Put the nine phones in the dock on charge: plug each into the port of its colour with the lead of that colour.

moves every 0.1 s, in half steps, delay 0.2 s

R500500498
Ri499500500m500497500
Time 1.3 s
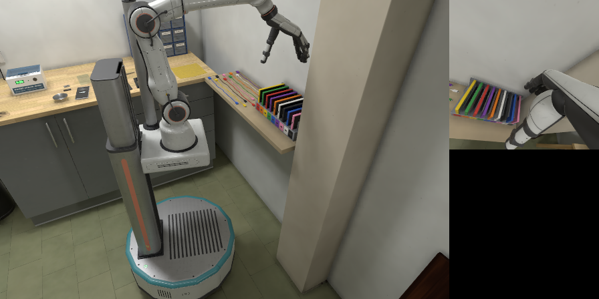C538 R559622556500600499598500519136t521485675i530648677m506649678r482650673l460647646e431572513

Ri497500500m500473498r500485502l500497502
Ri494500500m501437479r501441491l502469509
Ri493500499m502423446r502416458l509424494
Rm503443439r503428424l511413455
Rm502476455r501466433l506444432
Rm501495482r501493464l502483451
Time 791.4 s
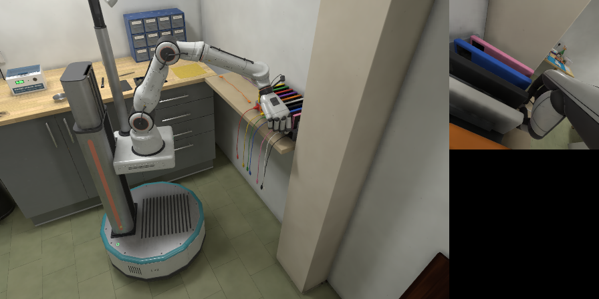C538 R564705537512599499542494409001t524550655i526581657m509564589r485561580l469559572e440613556

R500498502
hold
hold
hold
R500498500
hold
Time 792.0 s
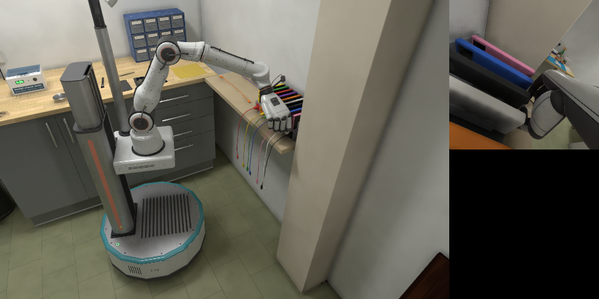C538 R564705538512599499542494409001t524550655i526581657m509564589r485561580l469559572e440613556

hold
R500498500
hold
hold
hold
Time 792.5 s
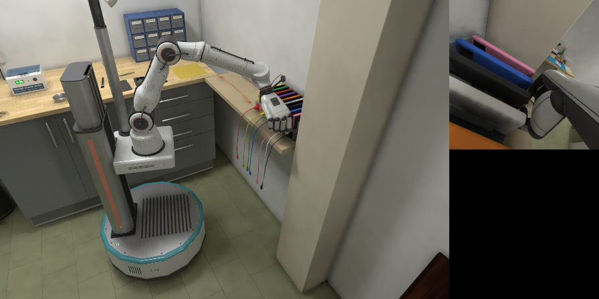C538 R565705538512599499542494409001t524550655i526581657m509564589r485561580l469559572e440614556

R496498498
R494498498
hold
R496498498
hold
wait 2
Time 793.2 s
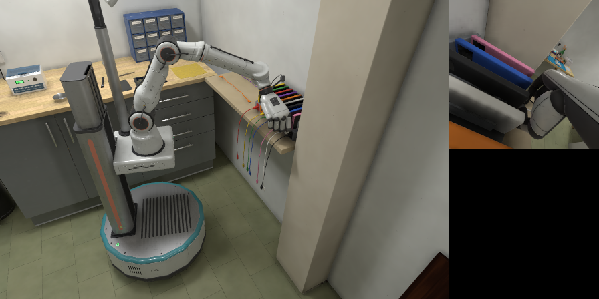C538 R564705538512599499542494409001t524550655i526581657m509564589r485561580l469559572e440613556

R498498498500498500500t503508496
R498498498500494500500
R498498498500490498500
R498498500502490498500
R498498500502490500500
R498498498500492500500
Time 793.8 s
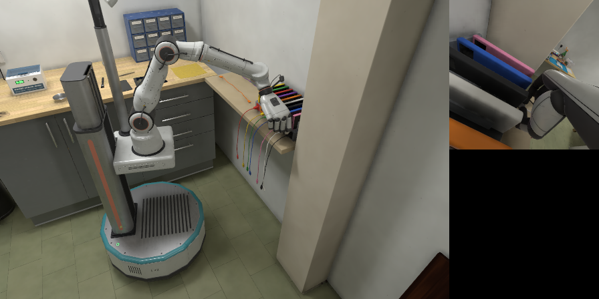C538 R564705537513599500545494411001t525550655i526581657m509564589r485561580l469559572e439613555

R498498498
hold
hold
R494498498
R490498495
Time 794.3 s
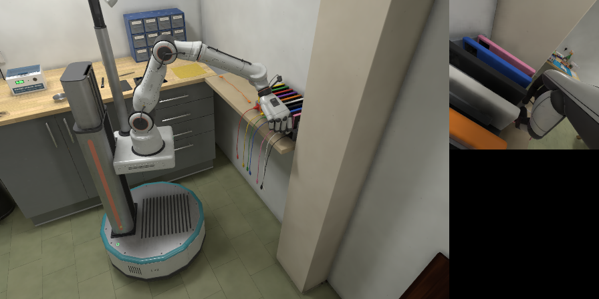C538 R564705537513599501550494414001t526550655i526581657m509564589r485561580l469559572e437612555

R485498493
R483498491
R485498493
R490496495t500508497
R492498497
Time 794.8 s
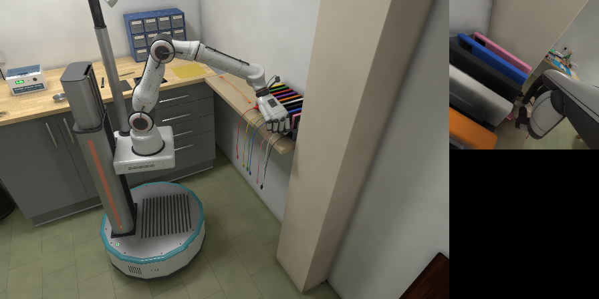C538 R561705536513599501550494414001t526550655i526581657m509564589r485561580l469559572e435611554

hold
hold
hold
hold
R498498502502498498500
R498498504
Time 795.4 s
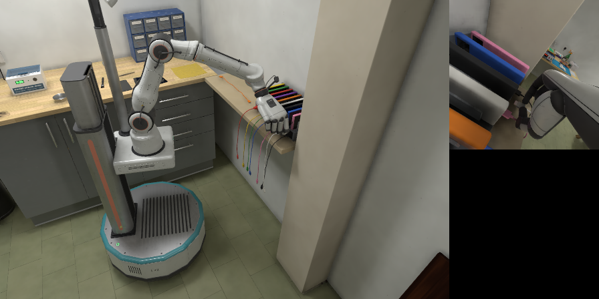C538 R560705535513599501550494414001t525550655i526581657m509564589r485561580l469559572e434610554

R498498502502500496500
hold
hold
R502496502
R506496503
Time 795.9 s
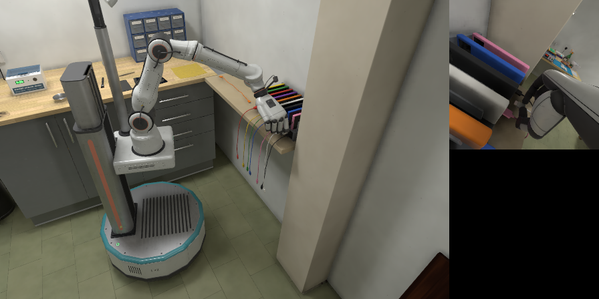C538 R560705536515599502551494414001t525550655i526581657m509564589r485561580l469559572e433610554

R508496505
R508496505
R506496505
R506498505
hold
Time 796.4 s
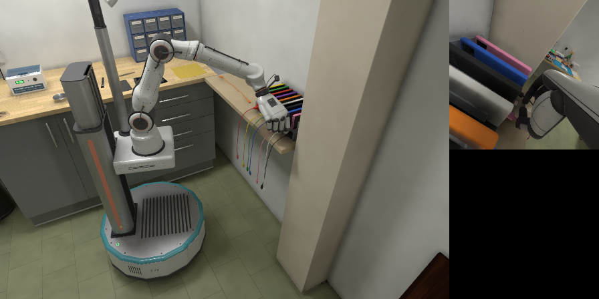C538 R562704537515599502550494414001t525550655i526581657m509564589r485561580l469559572e434611554

hold
hold
R500498500
hold
R502500502
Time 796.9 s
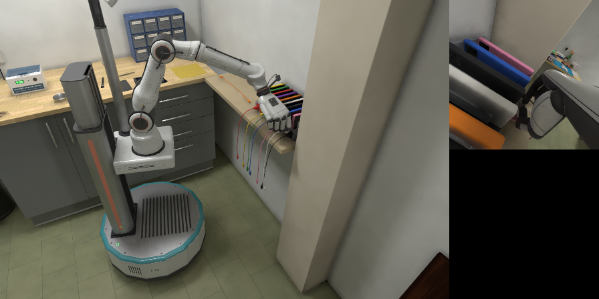C538 R563704538515599502550494414001t525550655i526581657m509564589r485561580l469559572e435611555

hold
hold
R500498500
hold
hold
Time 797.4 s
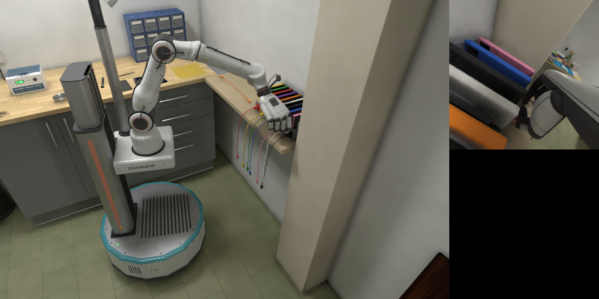C538 R564704538515599502550494414001t525550655i526581657m509564589r485561580l469559572e436611555

hold
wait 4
R498496500
hold
hold
hold
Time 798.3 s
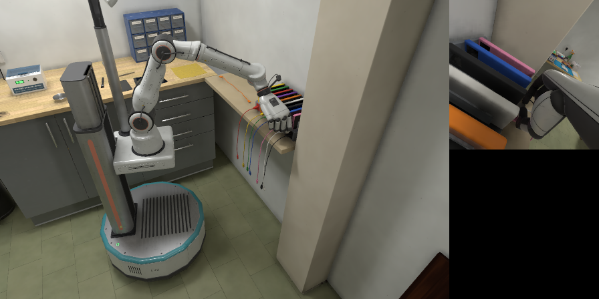C538 R564704538515599502550494414001t525550655i526581657m509564589r485561580l469559572e436611555

hold
hold
hold
R498498498
R500498498
hold
R500500498
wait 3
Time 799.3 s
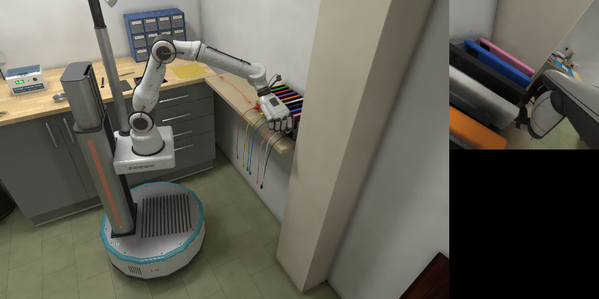C538 R564704538515599502551494414001t524550655i526581657m509564589r485561580l469559572e436611555

hold
R498498500
R496498502
R496498504
hold
R498498502
R498498502
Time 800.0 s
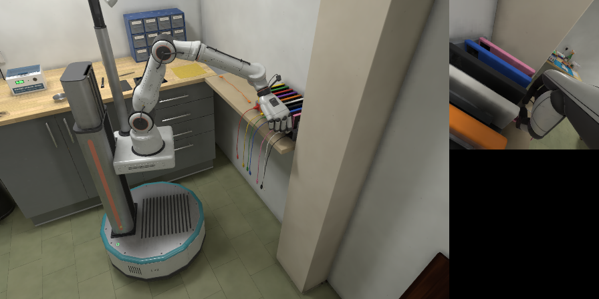C538 R564704538515599502550494414001t524550655i526581657m509564589r485561580l469559572e436611555

hold
hold
hold
hold
hold
hold
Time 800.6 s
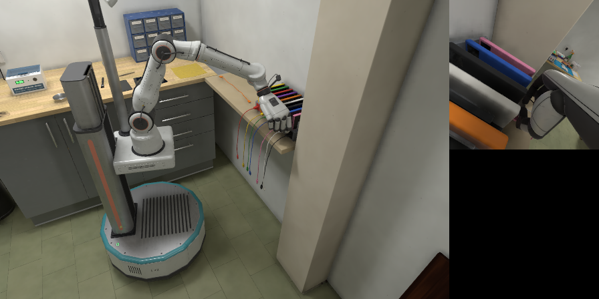C538 R564704539515599502550494414001t524550655i526581657m509564589r485561580l469559572e436611555

R500498498
hold
R500498498
hold
hold
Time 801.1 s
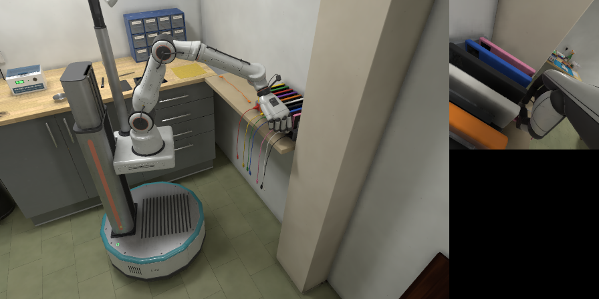C538 R564704539515599502551494414001t524550655i526581657m509564589r485561580l469559572e436611555

hold
hold
hold
R498498498
R496498498
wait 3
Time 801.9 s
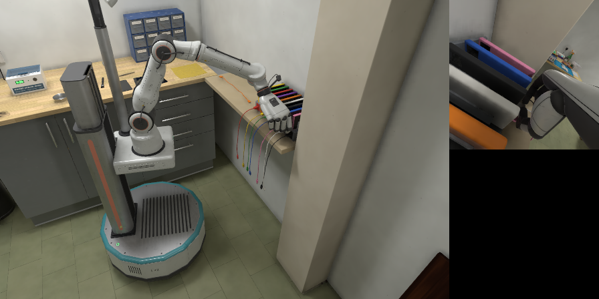C538 R564704538515599502551494414001t524550655i526581657m509564589r485561580l469559572e436611555

hold
hold
R498500498
R500502498
hold
R498498498
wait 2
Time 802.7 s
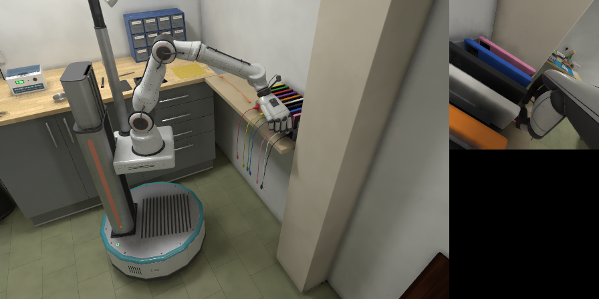C538 R564705538515599502551494414001t524550655i526581657m509564589r485561580l469559572e436612555

hold
R500498500
hold
hold
hold
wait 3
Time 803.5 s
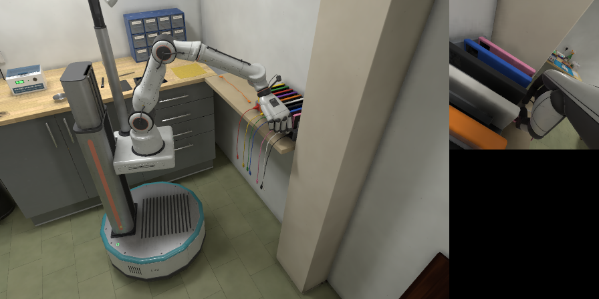C538 R564705538515599502551494414001t524550655i526581657m509564589r485561580l469559572e436612555

hold
hold
R498498498
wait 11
R500496500
hold
hold
hold
hold
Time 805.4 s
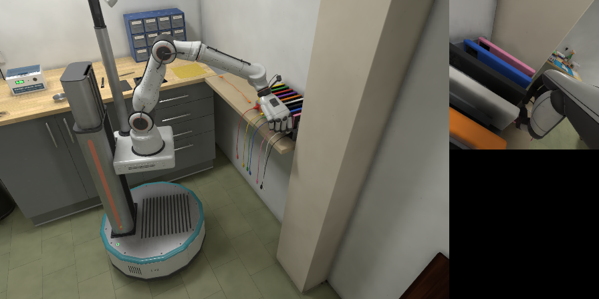C538 R565705538515599502550494414001t524550655i526581657m509564589r485561580l469559572e436612555

hold
R498498498
R496498498t501508495
hold
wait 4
R498498502
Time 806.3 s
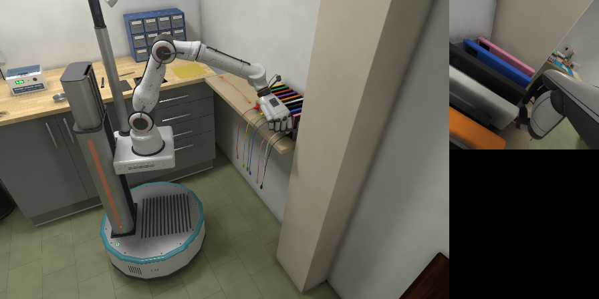C538 R564705538515599502551494414001t524550654i526581657m509564589r485561580l469559572e436611555

R496498502
R496498504
R496498504
R496498502
hold
hold
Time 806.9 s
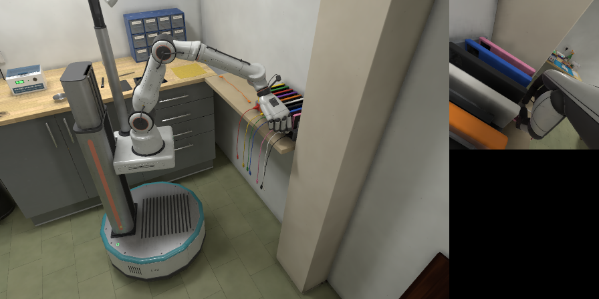C538 R564705539515599502550494414001t524550654i526581657m509564589r485561580l469559572e436611555

hold
hold
R496498498
hold
R496498498
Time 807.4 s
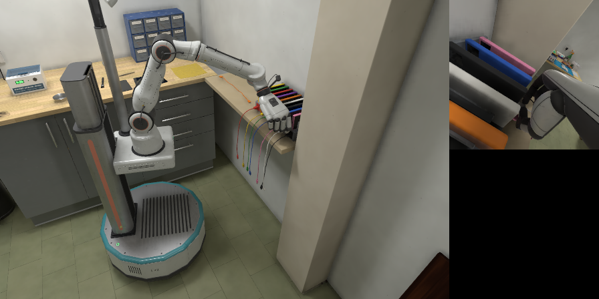C538 R564705539515599502551494414001t524550654i526581657m509564589r485561580l469559572e436611555

hold
hold
hold
R498496498500496500500
R500496496500492500500
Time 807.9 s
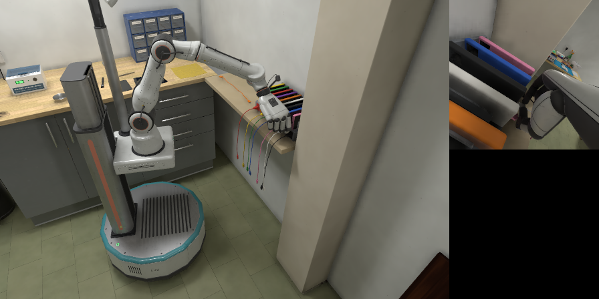C538 R563705539515599502551494414001t524550654i526581657m509564589r485561580l469559572e435611555

R500496496500490500500
R500498496500492500500
R498498496500492500500
R498498496500490500500
R500496496500490498500
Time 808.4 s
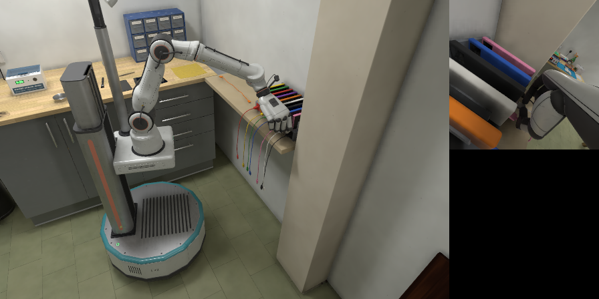C538 R564704538514599503556494417001t524550654i526581657m509564589r485561580l469559572e434611554

R500496498500492498500
Rt501508497
R498498498500498500500
R498498498
hold
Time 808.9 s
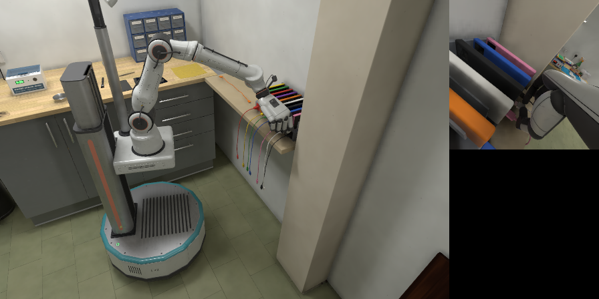C538 R564704537515599504562494421001t524550654i526581657m509564589r485561580l469559572e433610553

hold
hold
hold
R500498502
R502498502
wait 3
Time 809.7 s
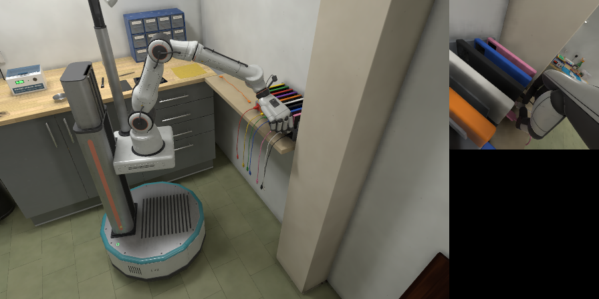C538 R564704538514599504562494422001t524550655i526581657m509564589r485561580l469559572e433610553

hold
hold
R500498500
hold
hold
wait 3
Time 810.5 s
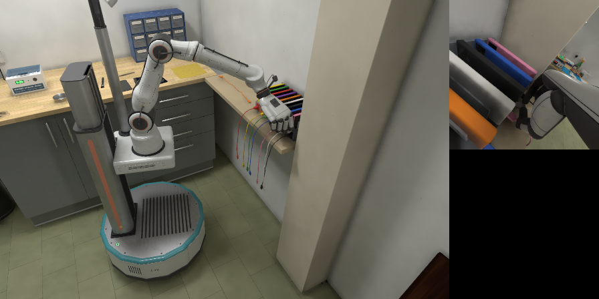C538 R565704538514599504562494422001t524550655i526581657m509564589r485561580l469559572e434610553

hold
hold
R500498500
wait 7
R496498500
hold
hold
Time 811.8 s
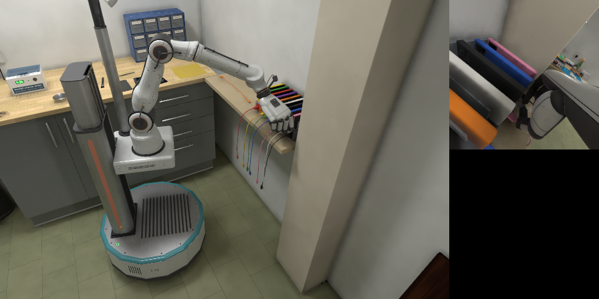C538 R565704538514599504562494422001t524550655i526581657m509564589r485561580l469559572e434610553

hold
R500496498
R500496496
hold
Rt501507497i502492495
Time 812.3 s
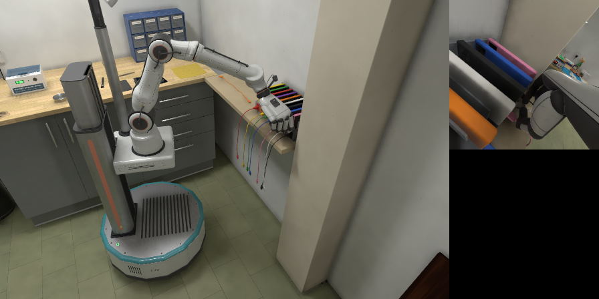C538 R565704538514599504562494422001t524550655i526581657m509564589r485561580l469559572e434610553

hold
hold
hold
hold
hold
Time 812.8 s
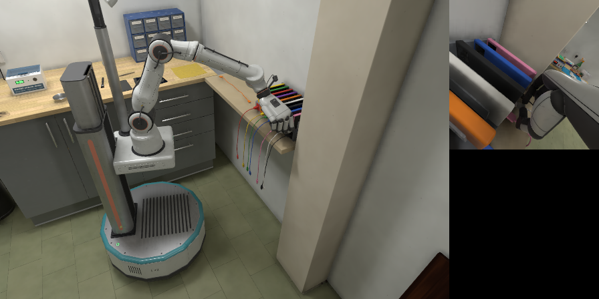C538 R565704537514599504562494422001t524549655i526581656m509564589r485561580l469559572e434610553

hold
hold
hold
R500498498
hold
hold
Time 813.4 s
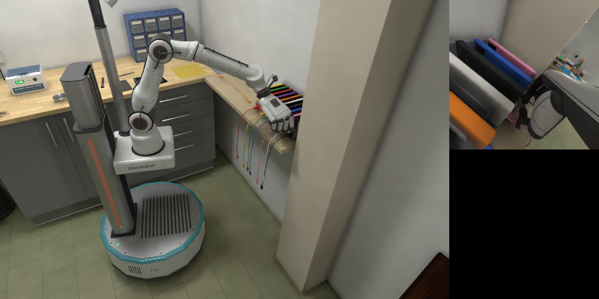C538 R565704537514599504562494422001t524549655i526580656m509564589r485561580l469559572e434610553

hold
hold
hold
hold
R498498498500504500500
R498498498500506500500
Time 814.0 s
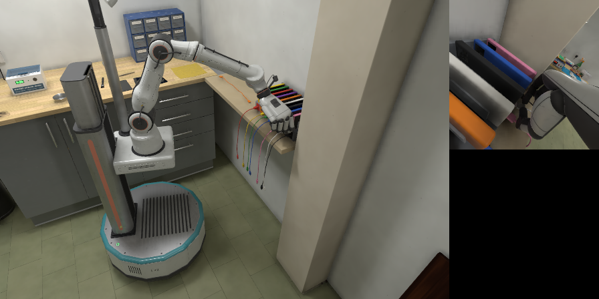C538 R565704537514599504562494422001t524549655i526580656m509564589r485561580l469559572e434610553

R498500500500506500500t502509496i501493497
R498498500500506500500
R498498500
hold
hold
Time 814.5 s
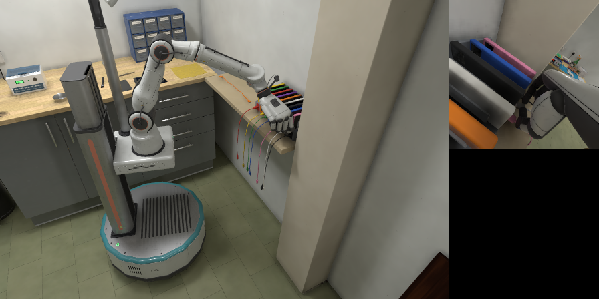C538 R565704537515599503558494419001t524549655i526581657m509564589r485561580l469559572e435611554

hold
hold
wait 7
R498498502500504500500
R498498502500506500500
R498498504500506500500
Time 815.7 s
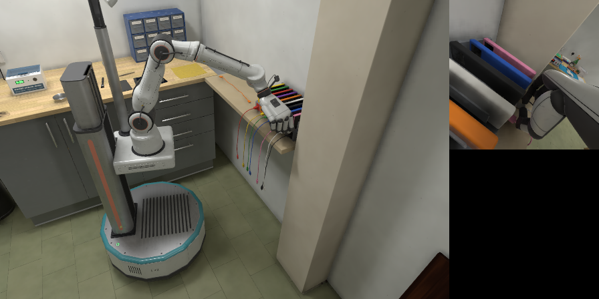C538 R565704537515599503558494419001t524550655i526581657m509564589r485561580l469559572e435611554

hold
R498498502500502500500
hold
hold
hold
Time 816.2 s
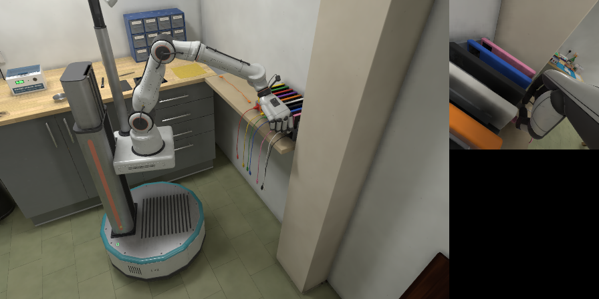C538 R565704538515599503554494416001t524550655i526581657m509564589r485561580l469559572e436611554

hold
R498498502500502500500
R498498502500504500500
R498500502500504500500
R498500502
R498498502
hold
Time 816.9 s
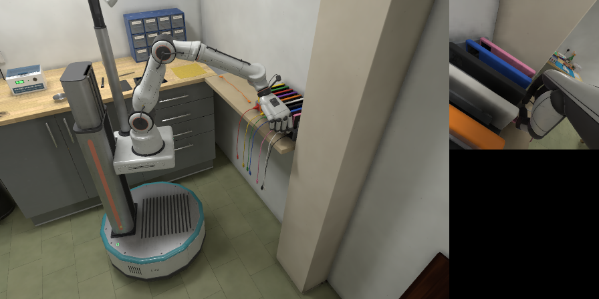C538 R565704538514599502552494415001t524550655i526581657m509564589r485561580l469559572e436611554

hold
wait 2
R498498500
R496498498
hold
hold
